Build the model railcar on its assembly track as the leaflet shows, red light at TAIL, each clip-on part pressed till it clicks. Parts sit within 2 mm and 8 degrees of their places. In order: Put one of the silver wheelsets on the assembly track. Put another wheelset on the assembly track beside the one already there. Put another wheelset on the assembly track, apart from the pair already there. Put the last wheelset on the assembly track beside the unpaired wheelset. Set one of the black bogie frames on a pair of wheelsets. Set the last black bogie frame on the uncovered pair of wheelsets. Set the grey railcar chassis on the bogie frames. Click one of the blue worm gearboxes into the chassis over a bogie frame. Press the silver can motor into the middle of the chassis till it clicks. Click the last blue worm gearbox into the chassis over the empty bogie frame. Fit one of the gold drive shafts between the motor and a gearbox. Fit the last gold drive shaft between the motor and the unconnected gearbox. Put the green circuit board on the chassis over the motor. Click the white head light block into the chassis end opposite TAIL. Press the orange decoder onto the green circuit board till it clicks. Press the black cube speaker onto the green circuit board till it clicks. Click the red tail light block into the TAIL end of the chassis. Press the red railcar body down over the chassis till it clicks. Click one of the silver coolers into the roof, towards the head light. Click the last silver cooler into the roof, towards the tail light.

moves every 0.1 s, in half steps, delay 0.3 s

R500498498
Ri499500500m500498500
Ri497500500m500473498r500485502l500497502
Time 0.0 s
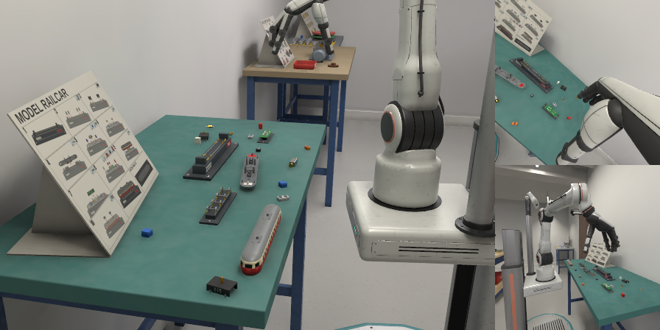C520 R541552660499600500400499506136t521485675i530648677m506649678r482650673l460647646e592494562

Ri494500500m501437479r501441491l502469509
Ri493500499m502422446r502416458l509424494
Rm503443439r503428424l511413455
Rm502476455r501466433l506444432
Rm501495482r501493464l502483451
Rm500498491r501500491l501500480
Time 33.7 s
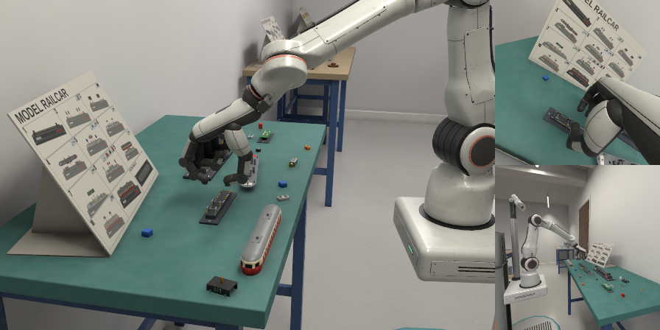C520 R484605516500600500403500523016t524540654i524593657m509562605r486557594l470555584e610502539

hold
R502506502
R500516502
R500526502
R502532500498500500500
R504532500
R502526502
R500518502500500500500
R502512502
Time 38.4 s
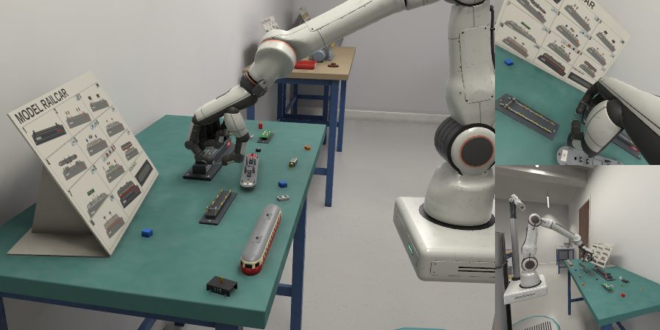C520 R483604549500600499403500523008t524544655i526585656m509562597r486558586l470557578e612502543

R498498609
R498502607502502500500
R498504605
R498506603
R498508603
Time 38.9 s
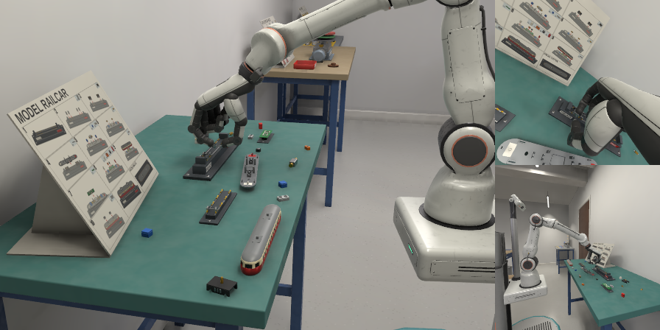C520 R481603578500600499403501523008t524544655i526585656m509562597r486558586l470557578e607503548

R499510597
R500512574
R500516550502502502500
R501514528
hold
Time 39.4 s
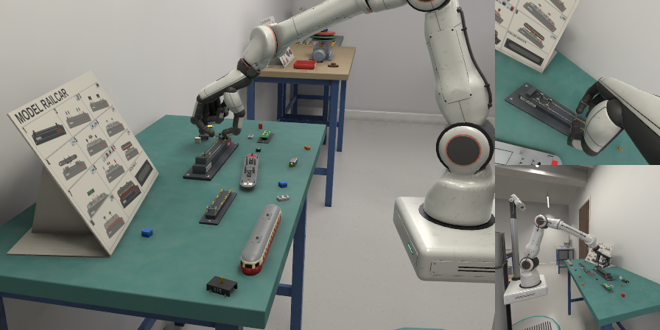C520 R480605606501600499403501523008t524544655i526585656m509562597r486558586l470557578e599506557

R502498502
hold
hold
hold
hold
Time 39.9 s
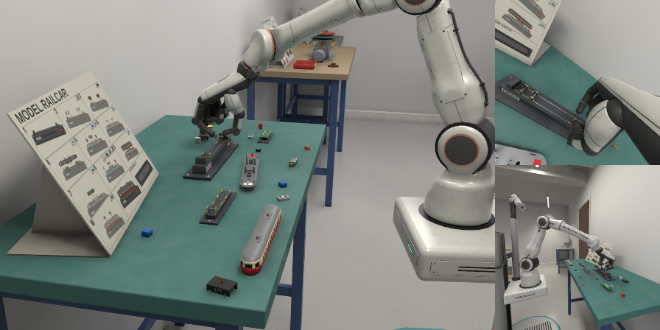C520 R480608614500600500403500524008t524544655i526585656m509562597r486558586l470557578e596508560

R502498496
hold
hold
hold
hold
hold
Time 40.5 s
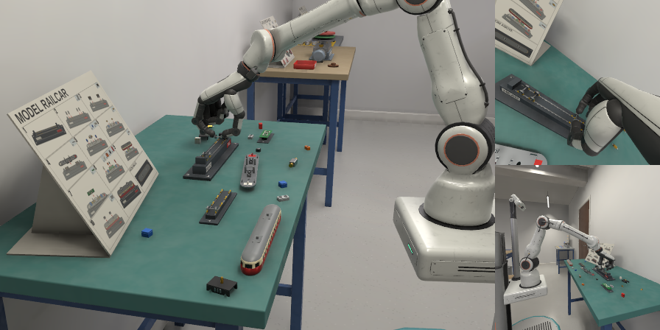C520 R480608613500600500403500524008t524544655i526585656m509562597r486558586l470557578e596508560

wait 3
R502504500
R502510500
R502514500
R502512500500502500500
R502508500
R502504498
R504502498
R506500497
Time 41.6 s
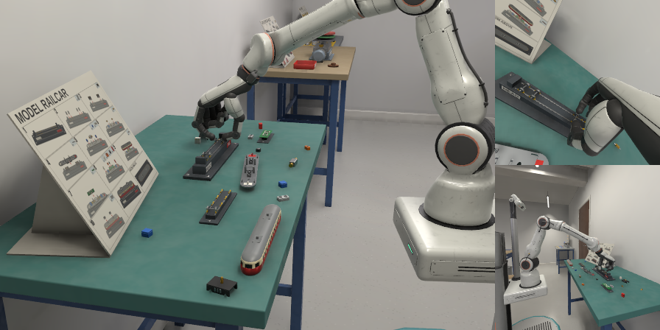C520 R480611613500600500403500525008t524544655i526585656m509562597r486558586l470557578e595508561

R504500500
R500500500
hold
hold
hold
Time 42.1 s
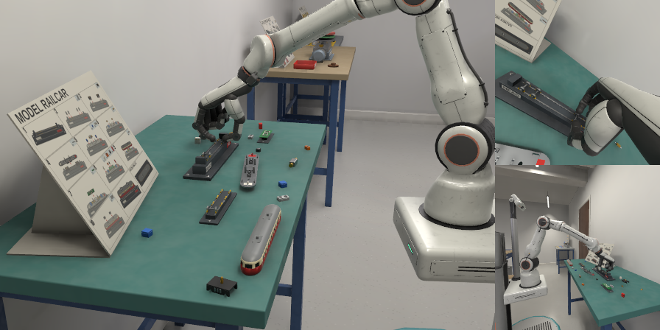C520 R480612613500600500403500525008t524544655i526586656m509562597r486558586l470557578e595508561

Rt501501500i500499500
Rt501500500i500499500l500500501
Rt500499500i500501500l500500501
Rt500498500i500502500l501500500
Rt500497500i500503500l501500500
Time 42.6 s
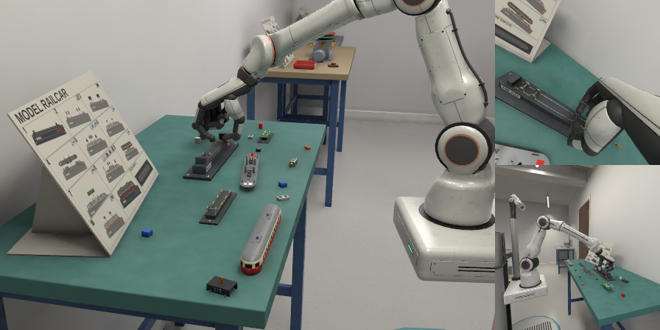C520 R480612613500600500403500525008t524544655i526585656m509562597r486558586l470557578e595508561

Rt500496500i500504500
Ri499506500m500500503r500500503l500499502
Rt500499500m500500505l501498503
Rm499500506l501498504
Rm499500505r500500503l501500502
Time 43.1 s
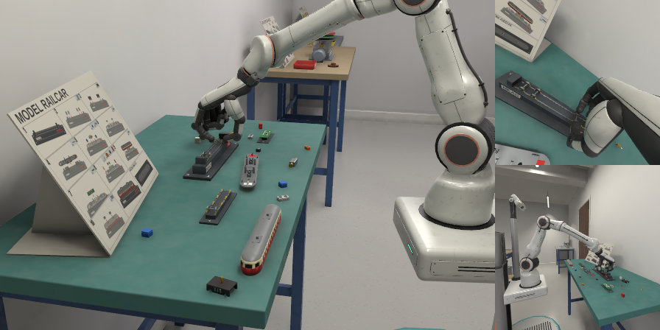C520 R480612613500600500403500525013t524541655i526589656m509562597r485558586l470557578e595508561

R503488492r500500503l500500502
R501474478m500500502r500500503l500500502
R503464453
R502464427500498500500r500499502l501500501
R502470409
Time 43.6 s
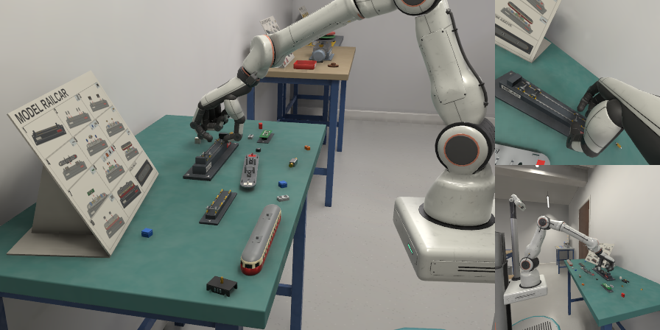C520 R480611613500600500403500525016t524540655i525593656m509562604r486558591l470555582e595508560

R503478401
R504482397
R502486397
R502488397498498500500
R502490397
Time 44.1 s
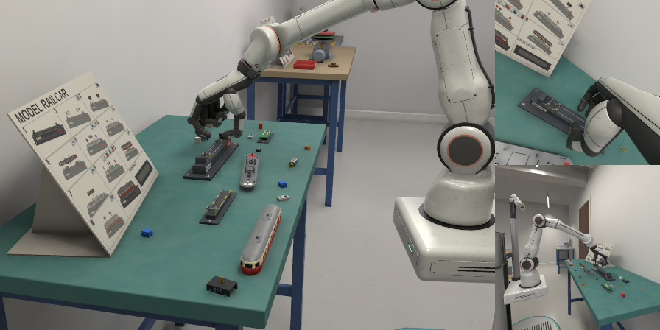C520 R480604593500600500403500524016t524540655i525593656m509562605r486557594l470555584e603504552

R502492397
R502496395
R502498397
R502498395
R503498399498498500500
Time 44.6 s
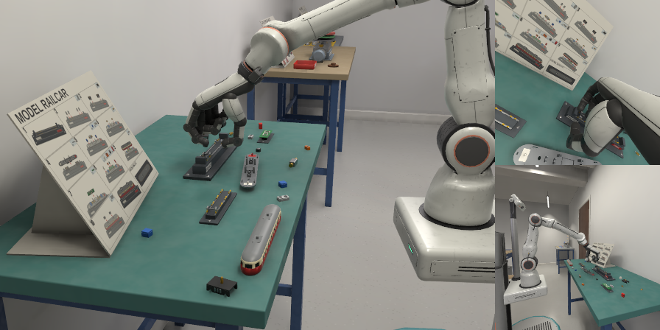C520 R481601562500600501403499524016t524540655i525593656m509562605r486557594l470555584e611502544

R504500397
R504502397
R502504397498498498500
R503508401
R502510409
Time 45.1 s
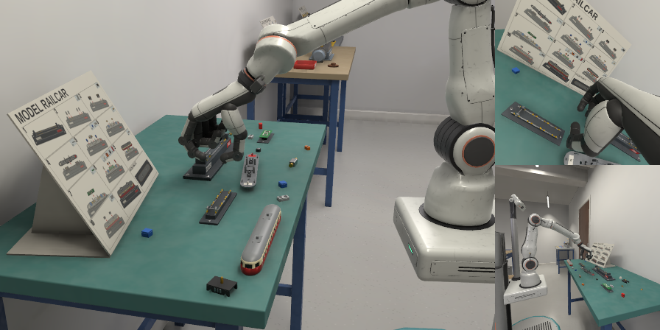C520 R481601536500600501403499524016t524540655i525593656m509562605r486557594l470555584e612502541

R504512425
R502516447
R503514473
hold
hold
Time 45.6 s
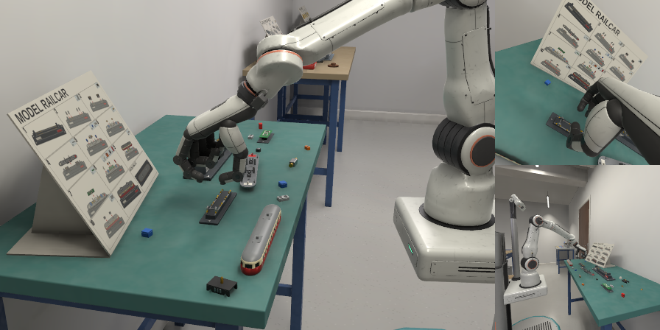C520 R482603511500600501403500523016t524540655i525593656m509562605r486557594l470555584e608503537

hold
R500498502
hold
hold
hold
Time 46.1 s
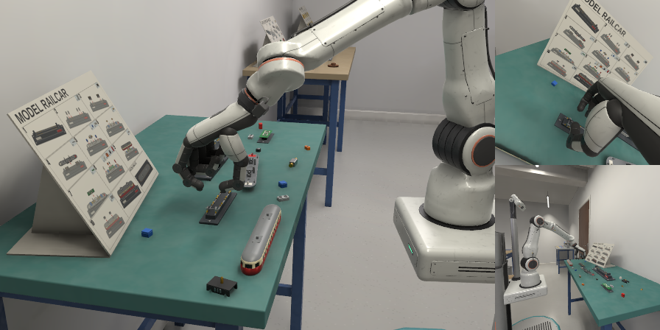C520 R482605507500600500403500523016t524540655i525593656m509562605r486557594l470555584e606503536

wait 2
R502506502500498502500
R502516502
R502526502
R502532502
R502530502
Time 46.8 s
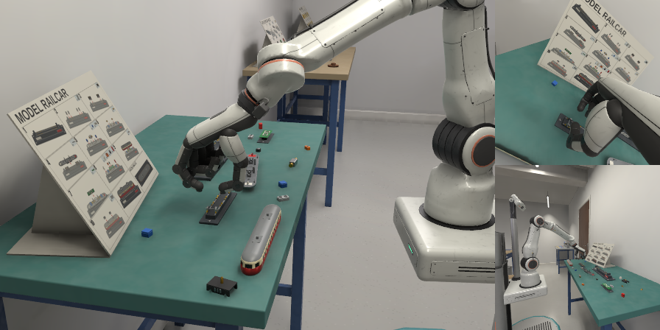C520 R482607507500600500402500522016t524540655i525593656m509562605r486557594l470555584e606503536

R502524502
R502518502
R502514502
R502508502
R502504500
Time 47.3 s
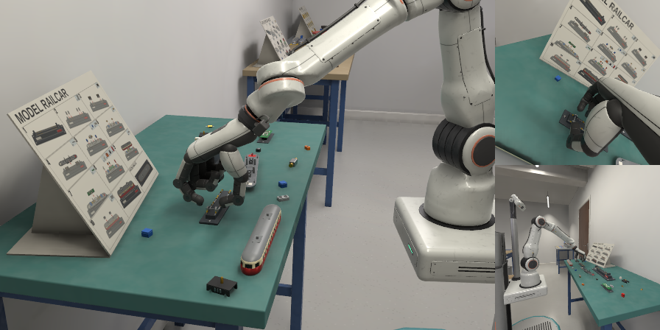C520 R482615507500600500402500522016t524540655i525593656m509562605r486557594l470555584e603504535

hold
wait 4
R500498504
hold
R502498504
hold
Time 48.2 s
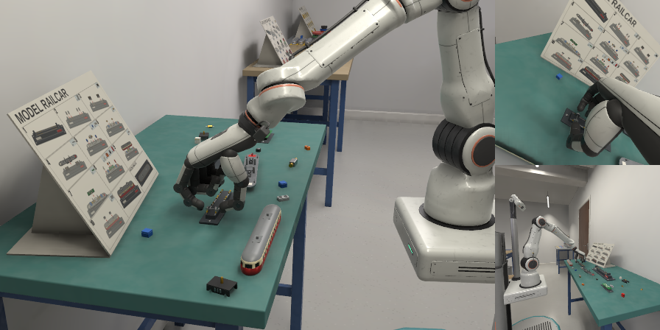C520 R482616507500600500402500522016t524540655i525593656m509562605r486557594l470555584e602504535

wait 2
R500500502t500503500i500497500
Rt500505500i500495500
hold
R502498502t500503500i500495500
Rt500497500i500495500
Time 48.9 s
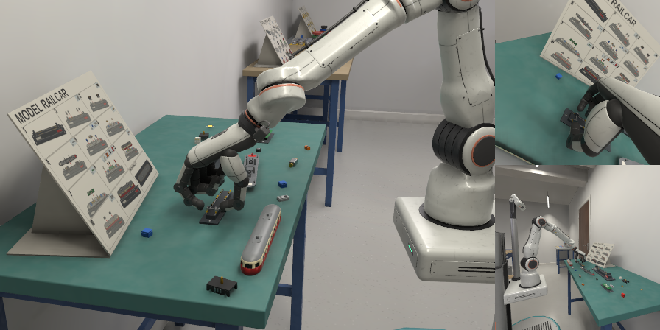C520 R482616508500600500402500522015t524541655i525593656m509562605r486557594l470555584e602504535

Ri501495500
Rt500500499i500499499
Ri500499499m500500497r500501497l500501497
Rt500504499i500497499m500500495r500500496l501501497
Rr500500496l501501496
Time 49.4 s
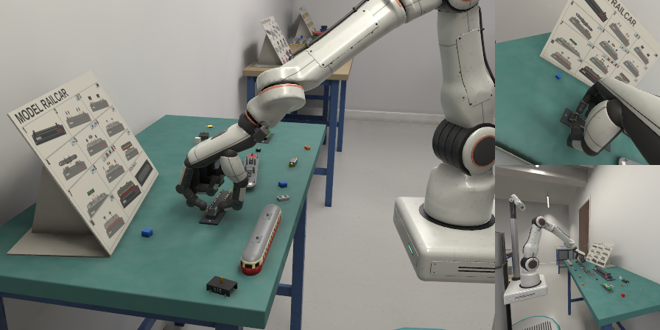C520 R482616508499600500402499522011t524542655i525586657m509562605r486557594l470555584e602504535

Rm500500496r500500496l501501497
Rm500501497r500501497l500501497
Rm500501497r500501497
hold
hold
